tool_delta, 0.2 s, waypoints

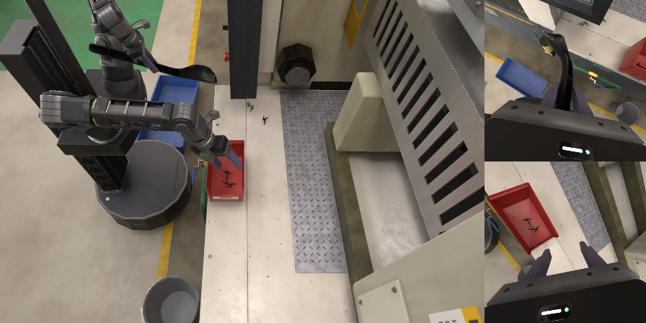R -38 851 517, 42 91 0, 88 -41 -26, 68. L -354 837 980, 30 94 18, 23 12 -97, 32. Camera 1937, 1 85 53, 100 -1 0

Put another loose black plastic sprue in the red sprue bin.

R500500500 L518460530508500492468
